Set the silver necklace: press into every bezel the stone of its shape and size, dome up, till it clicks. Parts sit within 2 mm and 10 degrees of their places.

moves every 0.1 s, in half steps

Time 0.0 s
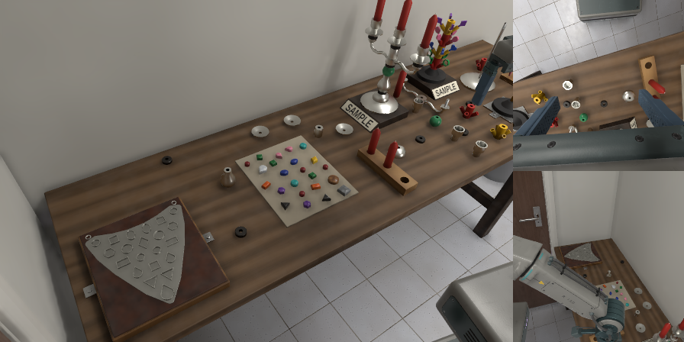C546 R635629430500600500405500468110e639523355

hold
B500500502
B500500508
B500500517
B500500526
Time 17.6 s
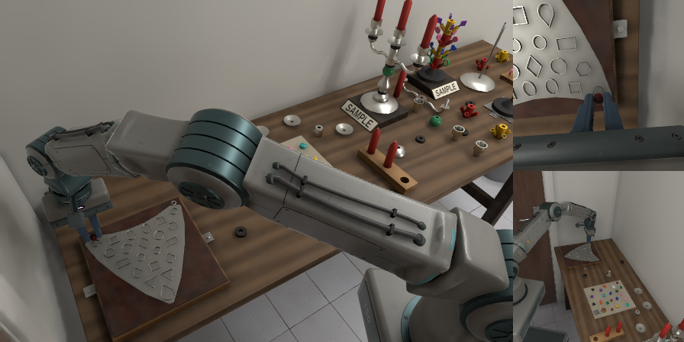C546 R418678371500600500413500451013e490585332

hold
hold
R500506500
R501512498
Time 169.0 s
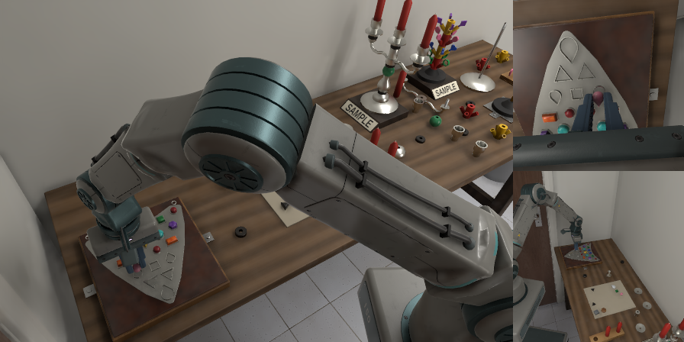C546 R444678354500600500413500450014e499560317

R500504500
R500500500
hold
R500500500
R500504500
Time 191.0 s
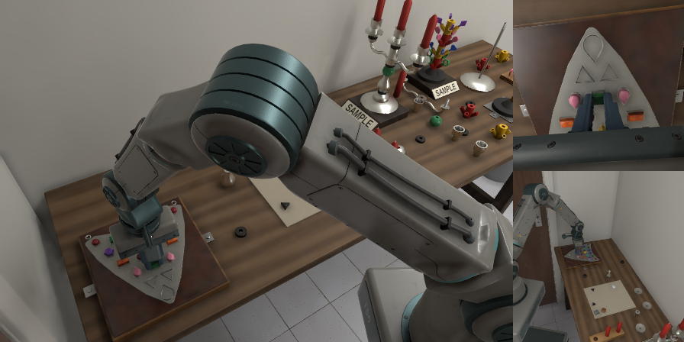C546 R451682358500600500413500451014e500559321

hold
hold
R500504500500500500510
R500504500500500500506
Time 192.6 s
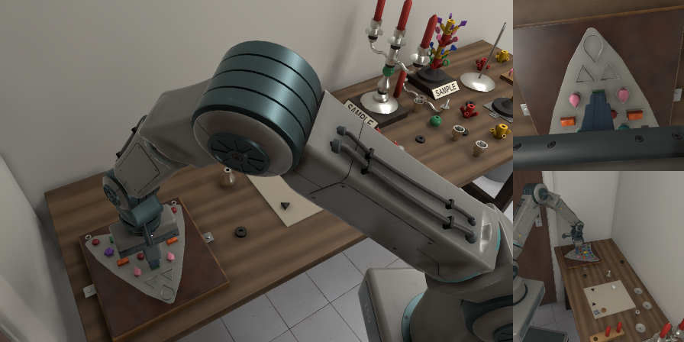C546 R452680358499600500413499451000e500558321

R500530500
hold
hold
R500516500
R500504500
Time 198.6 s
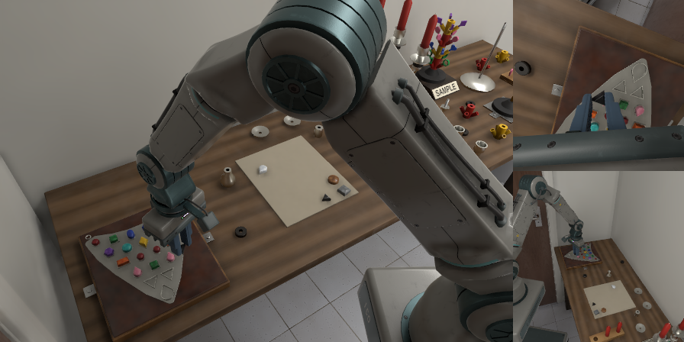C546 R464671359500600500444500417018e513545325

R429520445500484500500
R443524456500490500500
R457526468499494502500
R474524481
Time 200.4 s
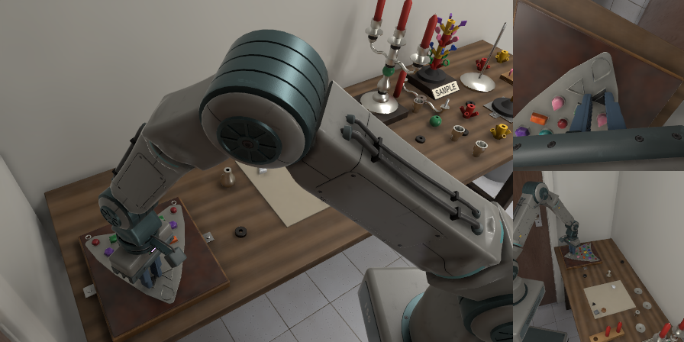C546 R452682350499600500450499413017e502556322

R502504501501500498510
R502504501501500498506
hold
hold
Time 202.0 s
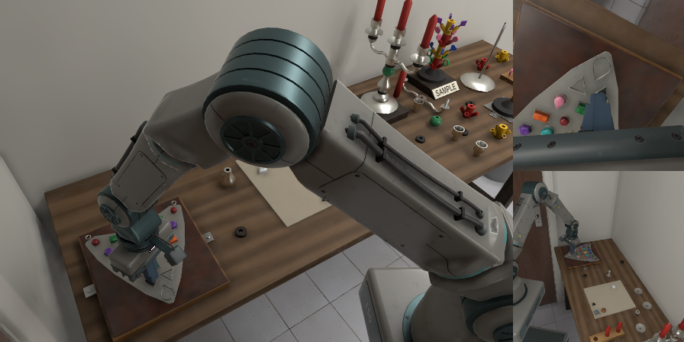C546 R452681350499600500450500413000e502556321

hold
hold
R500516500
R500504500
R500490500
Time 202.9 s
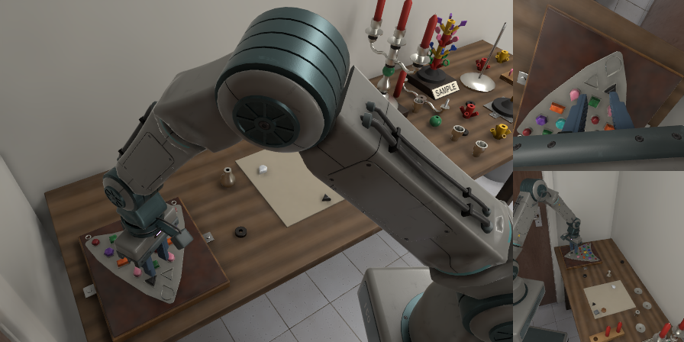C546 R456674355500600500453500412030e506551322

R557474567500466500500
R565478579500454500500
R568482581500446500500
R569484579500442500500
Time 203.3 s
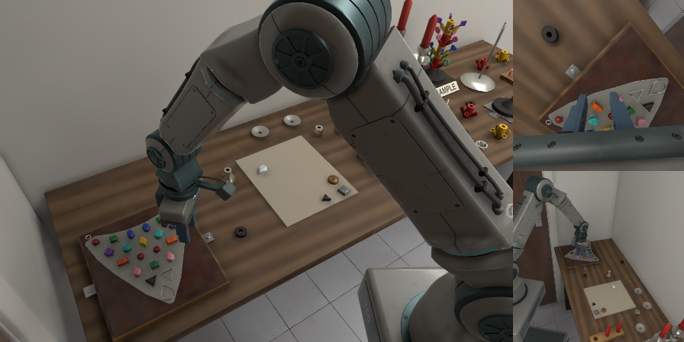C546 R471670371500600500487500401030e515545334

R568486581500442500500
R567490583500442500500
R569494584502442501500
R567498585502442501500
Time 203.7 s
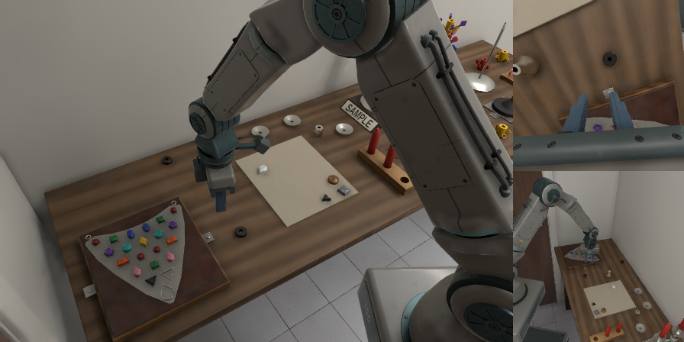C546 R486668389500600500530500405030e526542347

R563504587500442500500
R559510589501440498500
R556514589501440498500
R552518591500442500500
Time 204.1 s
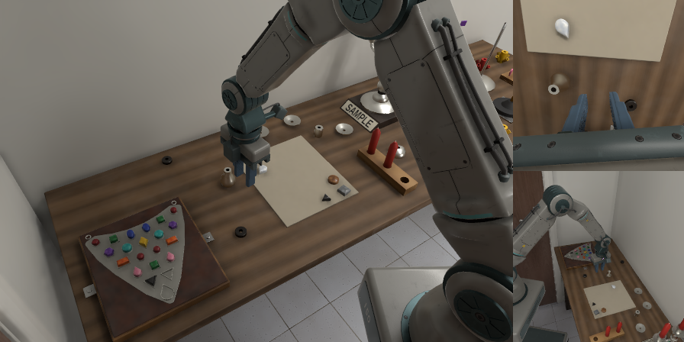C546 R499670408501600500568499427030e536545361

R547526592502444501500
R538532590502452501500
R529532582500464500500
R521534566500480500500
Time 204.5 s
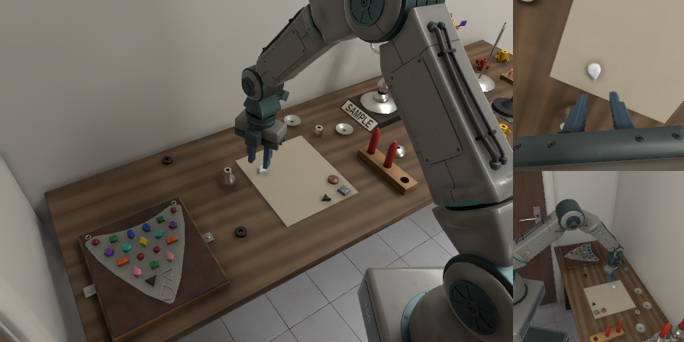C546 R506677427500600499588499452030e543554375

R515536548502492501500
R507532526
R504524511
R500512503
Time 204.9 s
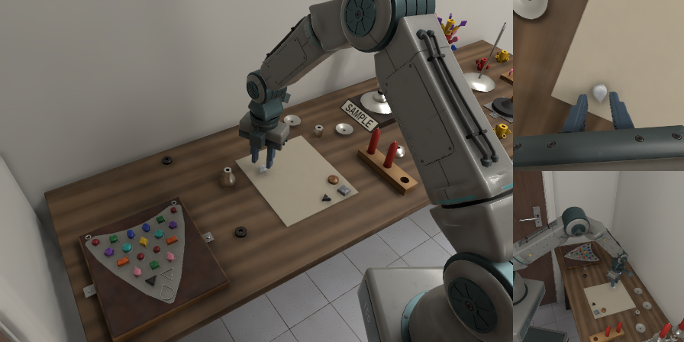C546 R508683432500600500589500454030e544561381

hold
hold
hold
R501508498500504500500
R503516497500508500500
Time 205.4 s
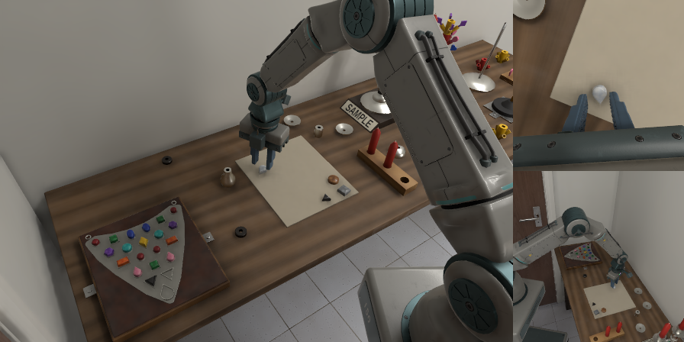C546 R508684431500600500588500452030e544562381

R503518497
R501516498500504500500
R502512501
R500508500
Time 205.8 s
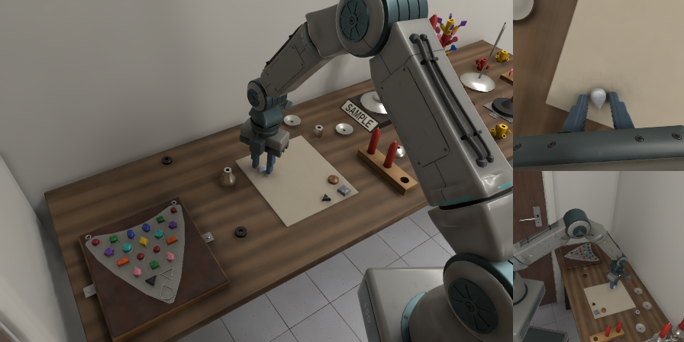C546 R509687431500600500586500449030e543564382

R500504500
hold
R500500500500500500470
hold
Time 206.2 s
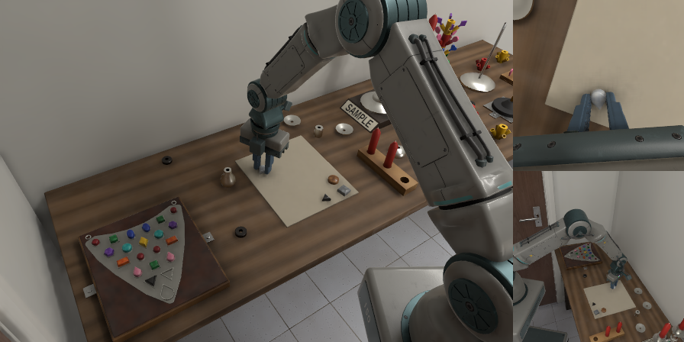C546 R509688431500600500586500449021e543564382

hold
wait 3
R500486500
R500474497
R495462483500502500500
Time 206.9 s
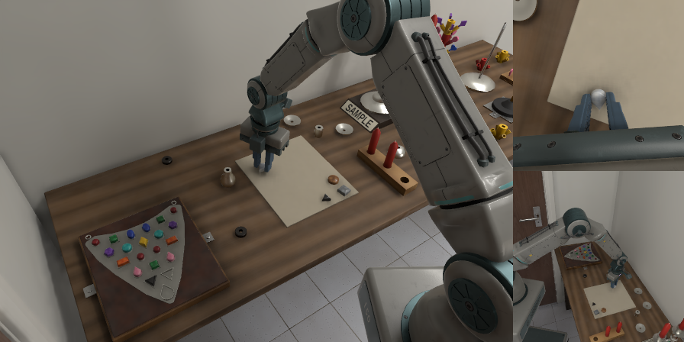C546 R508685431500600500586500449021e544562381

R491456467500506500500
R484456441498522499500
R476462421498538499500
R470468414498552499500
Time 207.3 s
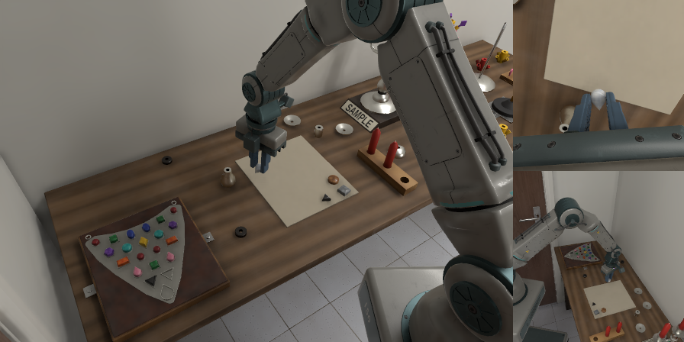C546 R505676420500600500577500436021e541552372

R468472415498562499500
R466476415498566499500
R461478414500566500500e460470426
R458482415500564500500e460476426
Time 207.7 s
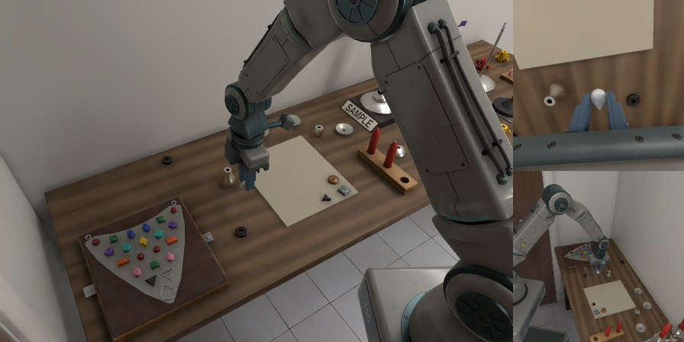C546 R497671401500600500539500408021e533544357

R457486416498566499500
R455490419498566499500
R452494420498566499500
R450498418500566500500
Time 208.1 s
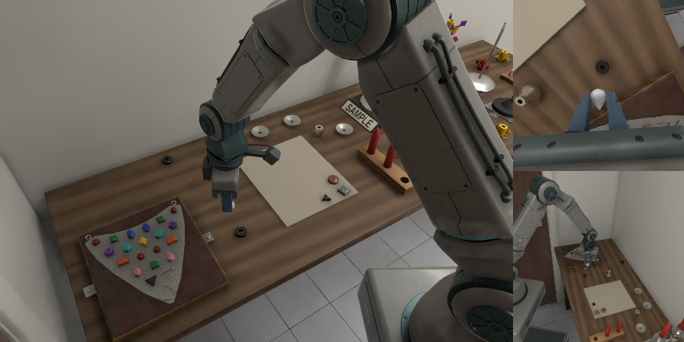C546 R487668384500600500491500400021e525541342

R450502418500566500500
R451506421500566500500
R451508421498566499500
R448512422498564499500
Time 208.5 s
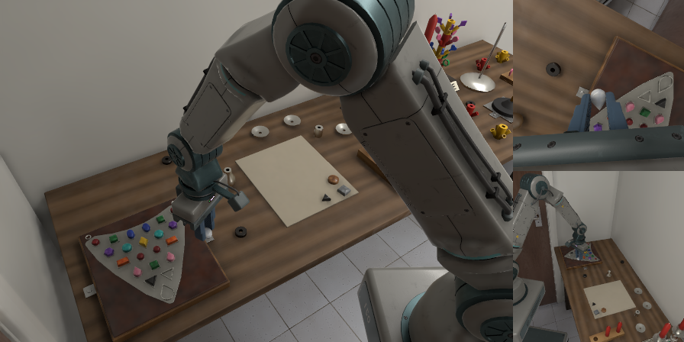C546 R476669366500600500445500417021e517542328

R448514422500564500500
R449518423500556500500
R451520427499544502500
R461524440499526502500
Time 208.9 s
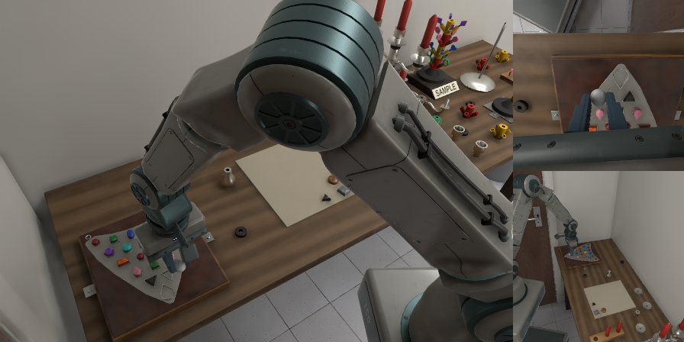C546 R465673350500600500416500445021e510546315

R471526453500512500500
R483524473500504500500
R492520488
R497512497
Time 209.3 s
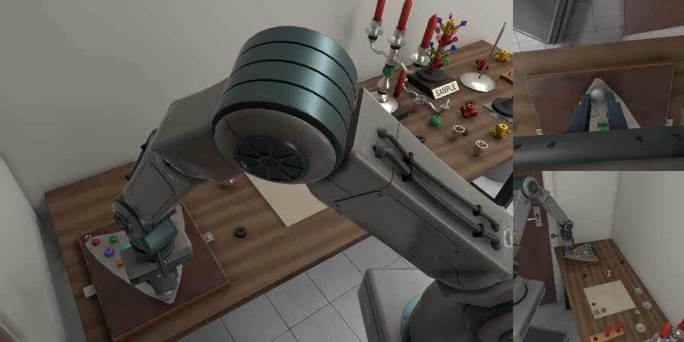C546 R460678343500600500413500450021e506550311

R500504500
hold
hold
R500506500
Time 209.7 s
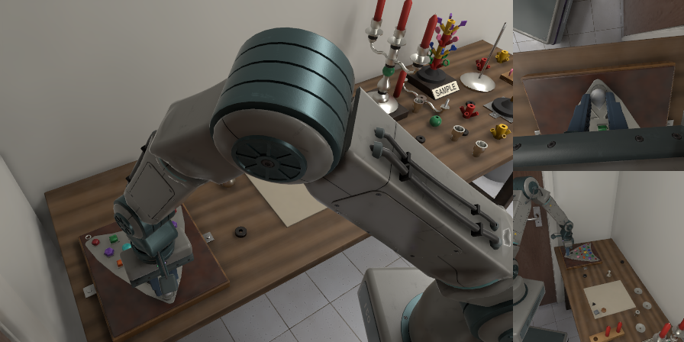C546 R460679343500600500413500450021e506551312

R500510500
R499512502
R500512503
R502512501
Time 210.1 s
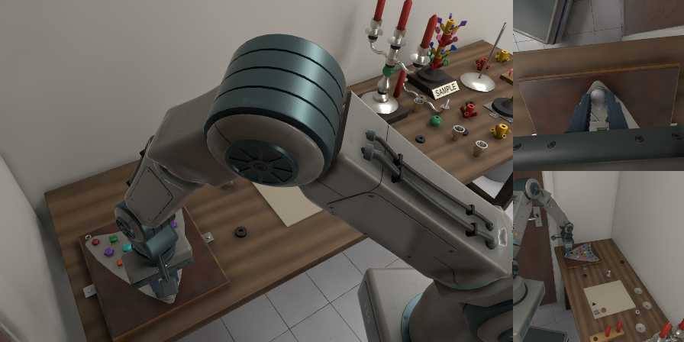C546 R460681343500600500413500450021e504552312

R500510500
R500506500
hold
hold
R500504500500500500510
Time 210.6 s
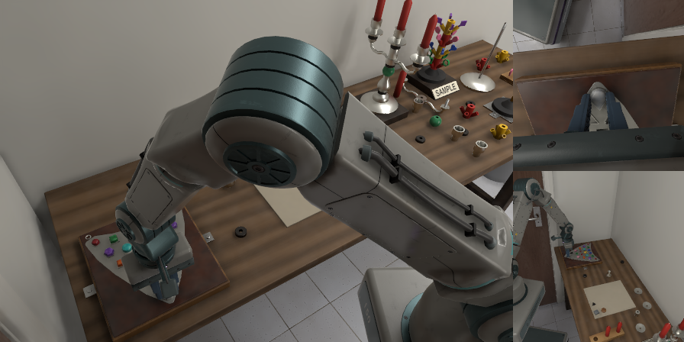C546 R460682343500600500413500450021e504553312

R500504500500500500506
hold
hold
R500494500
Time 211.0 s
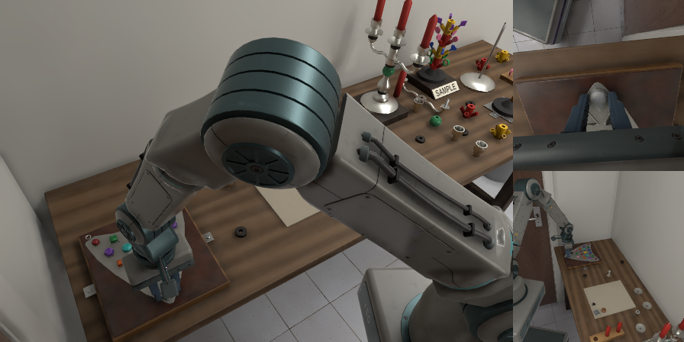C546 R460682343500600500413500450027e504553312

R502484501
R502482501
R500488500
R500496500500500500474
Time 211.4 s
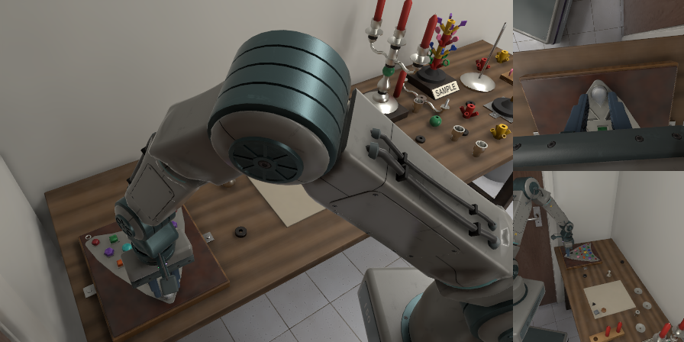C546 R460680343500600500413500450027e505551312

R500502500
R500508500
R500516500
R500520500
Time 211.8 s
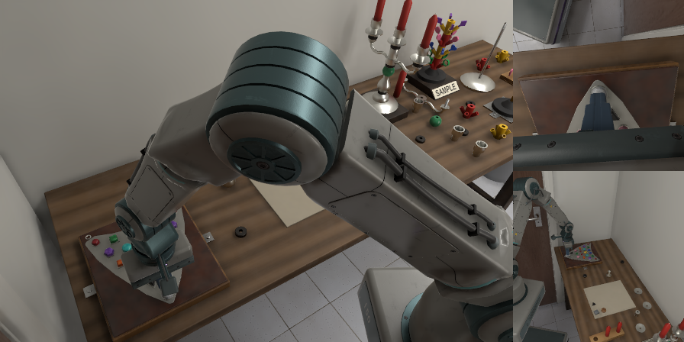C546 R460680343500600500413500450000e505552312

R500528500
R500530500
hold
hold
R500516500
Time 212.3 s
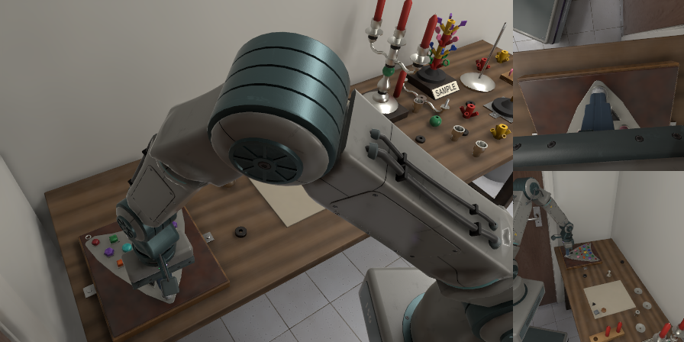C546 R460681343499600500413499450000e504552312

R500504500
R500490500
R502478501500500500527
R515468510500498500500
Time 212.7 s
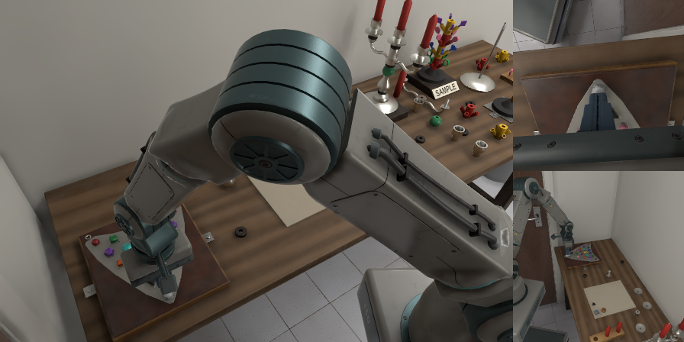C546 R460678344500600500413500450015e506551312

R532466524500496500500
R550468540500490500500
R567472551500480500500
R576476559500472500500
